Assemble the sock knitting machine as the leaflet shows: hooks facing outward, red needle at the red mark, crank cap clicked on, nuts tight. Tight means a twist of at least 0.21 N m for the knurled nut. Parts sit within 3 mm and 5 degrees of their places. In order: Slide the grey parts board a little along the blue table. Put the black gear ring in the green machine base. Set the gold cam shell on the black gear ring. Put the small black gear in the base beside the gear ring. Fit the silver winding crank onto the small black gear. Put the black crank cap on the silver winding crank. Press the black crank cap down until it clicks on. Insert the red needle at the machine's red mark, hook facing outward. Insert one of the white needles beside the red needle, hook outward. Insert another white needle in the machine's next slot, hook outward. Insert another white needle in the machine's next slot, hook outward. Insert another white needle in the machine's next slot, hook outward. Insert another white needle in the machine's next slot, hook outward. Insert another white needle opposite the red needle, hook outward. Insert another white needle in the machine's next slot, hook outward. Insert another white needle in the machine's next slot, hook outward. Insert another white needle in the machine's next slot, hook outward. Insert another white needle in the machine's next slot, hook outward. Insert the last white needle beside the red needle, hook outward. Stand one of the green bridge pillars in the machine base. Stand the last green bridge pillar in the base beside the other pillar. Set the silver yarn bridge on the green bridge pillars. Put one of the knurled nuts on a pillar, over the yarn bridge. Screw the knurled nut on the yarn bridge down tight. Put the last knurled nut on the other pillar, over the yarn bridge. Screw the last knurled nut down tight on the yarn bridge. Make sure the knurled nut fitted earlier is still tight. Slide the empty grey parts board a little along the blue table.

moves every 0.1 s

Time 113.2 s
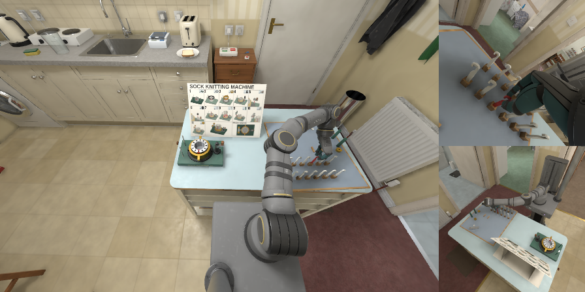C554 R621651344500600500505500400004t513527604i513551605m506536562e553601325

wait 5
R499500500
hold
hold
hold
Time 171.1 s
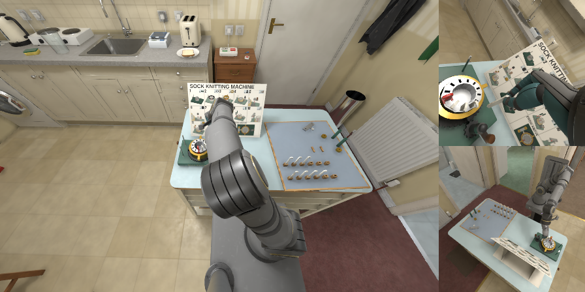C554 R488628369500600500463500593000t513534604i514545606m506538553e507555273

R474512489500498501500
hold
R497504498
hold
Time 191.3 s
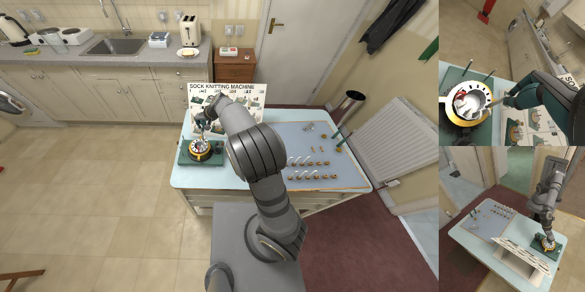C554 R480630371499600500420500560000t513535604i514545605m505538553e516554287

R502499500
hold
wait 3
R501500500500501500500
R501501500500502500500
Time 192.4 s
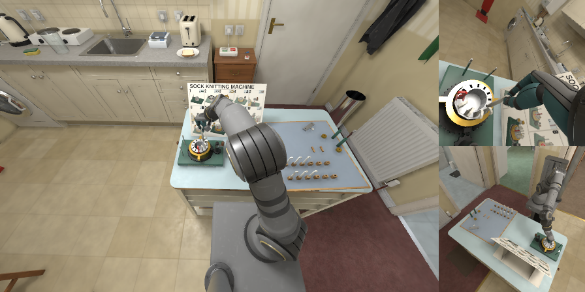C554 R480632371500600500421500562000t513535604i514545605m505538553e516554287

R501505500
R501504500
R501503501
hold
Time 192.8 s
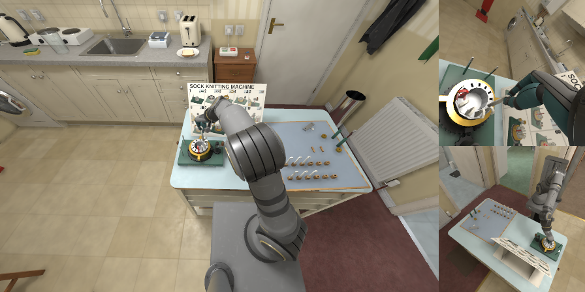C554 R480633371500600500421500562000t513535604i514545605m505538553e516554287

hold
R500500500
hold
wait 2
R502511500500500501500
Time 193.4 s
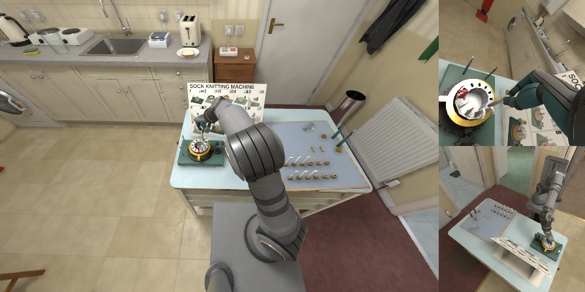C554 R480634371500600500421500562000t513535604i514545605m505538553e516555287

R504521499501500502500
R504527499501500503500
R504525500
R502517500t502508497
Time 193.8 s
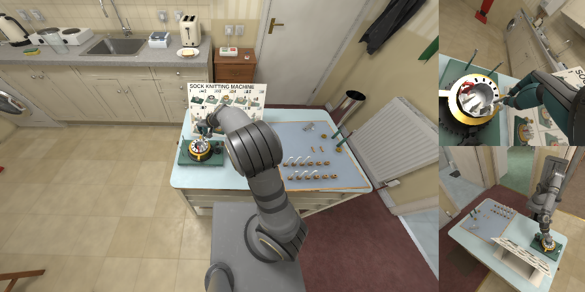C554 R481642371497600501421497562000t513535604i514545605m505538553e516556290

R501509500500500501500
hold
R501500500
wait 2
Rt501504499i501496499
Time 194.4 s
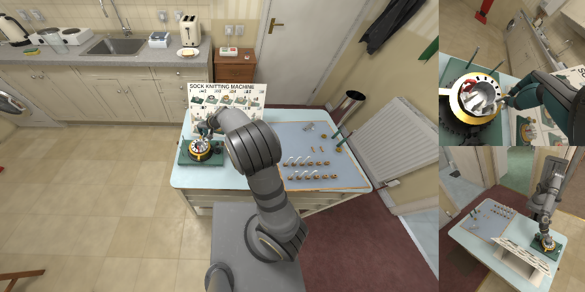C554 R481643371496600501421497562000t513535604i514545605m505538553e516556291

Rt500499500i500499500
Ri500501500
Rt500499500i500501500
Rt500498500i499502500
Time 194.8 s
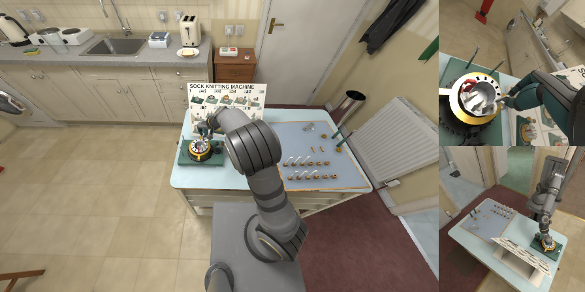C554 R481643371496600501421497562000t513533605i514547606m505538553e516556291

Rt500498500i499503500
Rt501497500
hold
Rt500497500i500500499
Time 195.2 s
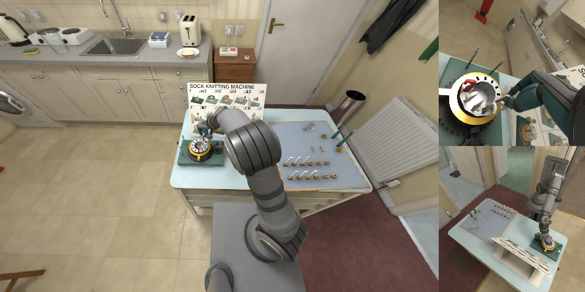C554 R481643371496600501421497562000t513533604i513549605m505538553e516556291

Rt500496500
hold
Rt500495501
R501494500i500500501
R502484499
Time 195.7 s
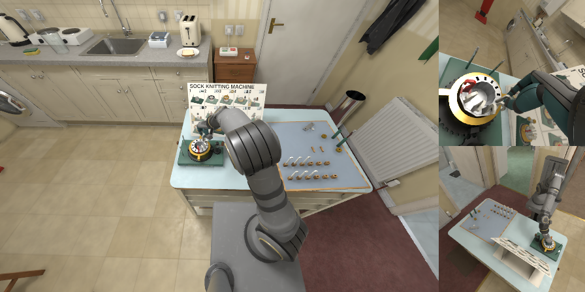C554 R481643371497600500421497562000t513532603i513549605m505538553e516556291

R510478500500502500500
R523479501500504500500m500500501e508491489
R542487503500508500500t500500501m500500502
R562494504500512500500t500501500i500501500m500499506
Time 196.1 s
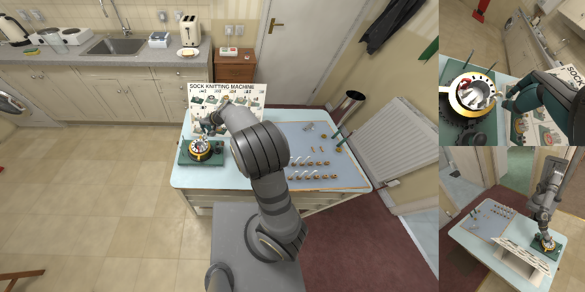C554 R486637371497600501424497565002t513528605i513549606m505538554e519554288

R577500504500515499500m500499504
R584503503500516499500m500498504
R586504501499516499500m500499503
R586504498499516499500m500499503e518495500
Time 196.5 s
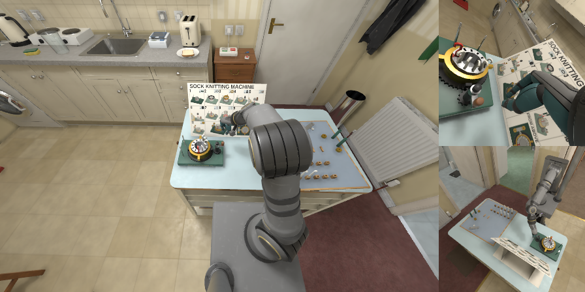C554 R512637372497600501436497577001t513529604i513550606m505536559e526551286

R586504495499516499500m500500502e516496500
R586504491500516499500e516497501
R585504488499517499500m500501501e516498502
R585504485499517499500m500501501e516499503
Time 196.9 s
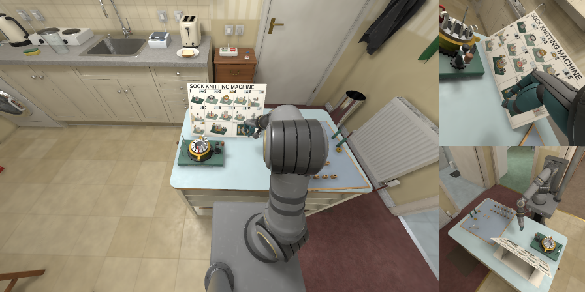C554 R540639369498600501451498587001t513529604i513550606m505536561e532550287

R584504481499517499500e516500504
R584504478500516499500e516501506
R582504474499516499500e516503508
R581503472499516499500e516504511
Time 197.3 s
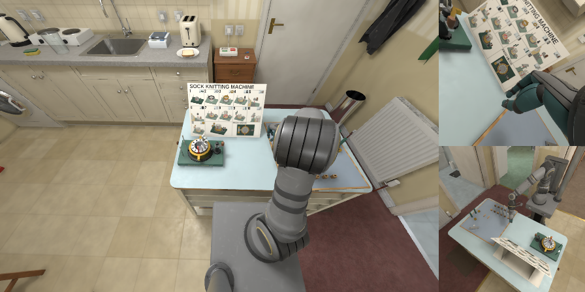C554 R567640363499600501468499595001t513529604i513550606m505536562e537550289

R580503470499516499500e517506513
R580503468499515499500e519508516
R577505466499515499500e522511518
R574505466499514499500e524513519
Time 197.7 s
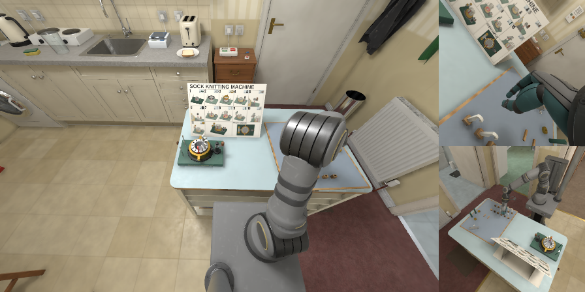C554 R593641352500600500485500599001t513529604i513550606m505537562e543552293

R561509471500512499500
R544513479500509499500
R525515488
R512510495
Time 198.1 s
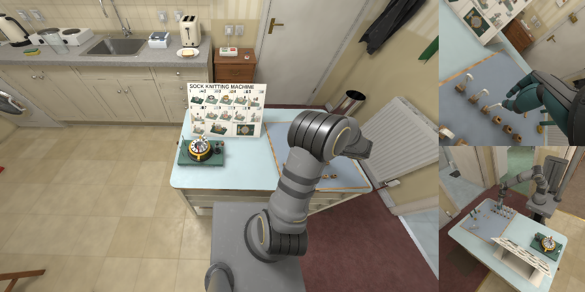C554 R609645344500600500496500600001t513529604i513550606m505537562e550556299

hold
hold
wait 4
R499500500
hold
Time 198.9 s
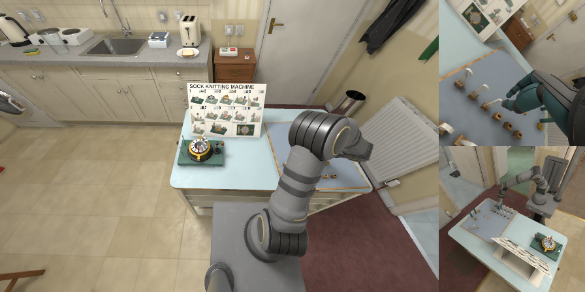C554 R610646344500600500497500600001t513529604i513550606m505537562e551557299

hold
hold
R500506500t500498500i500502500
R500511499500501501500
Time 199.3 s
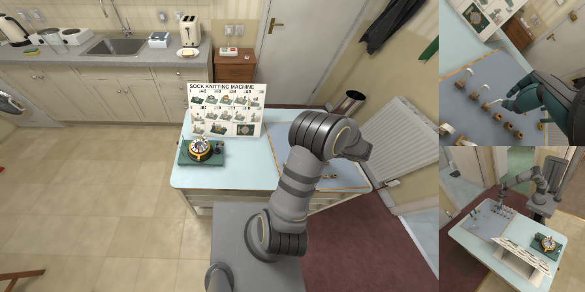C554 R610647344500600500497500600002t513529604i513551606m505537562e551557299

R500515499t500498500
R500515500
R500511500
hold
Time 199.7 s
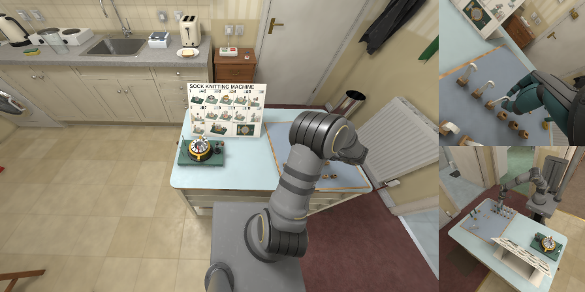C554 R610651343500600500498500600004t513527604i513552606m505537562e552559301

hold
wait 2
Rt500505500i500495500
hold
Rt500505500i500494500
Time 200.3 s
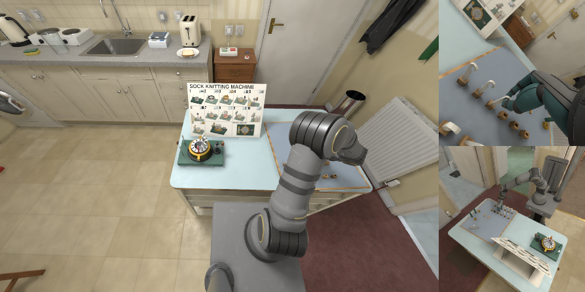C554 R610651343500600500498500600000t513530604i513548606m505537562e552559302

Rt500504500i501494499
Rt500504500i501495499
Rt500501499i500497499
Rt501505498i501494498m500500499
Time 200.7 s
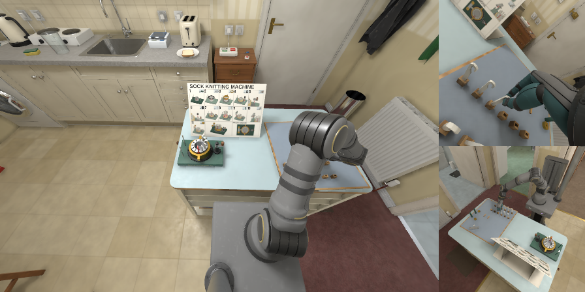C554 R610651343500600500498500600000t513532605i514545606m505537562e552559302

Rt501508497i502491497m500500497
R500495501
R500487501i501493497m500500497
R500477501m500500497
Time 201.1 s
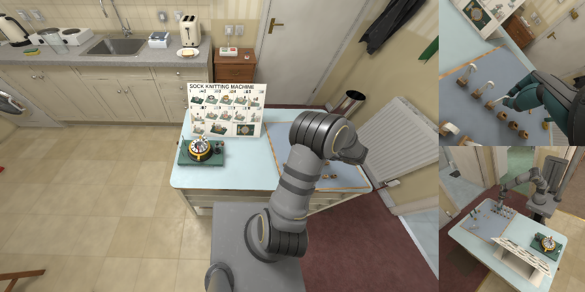C554 R610650343500600500498500600000t513533604i515544605m505537559e552558301

R499469500
R497463502500499500500t501508497m500500497e488487484
R491459506500497500500
R481462515500494500500
